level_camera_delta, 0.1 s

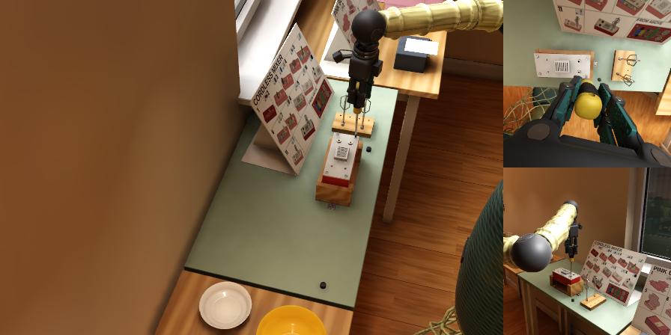R 267 1116 1279, 0 100 0, 51 0 86, 31. Base. Camera 1393, -3 74 67, 100 4 0

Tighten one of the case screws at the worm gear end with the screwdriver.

R501504502501553500491 B500500500
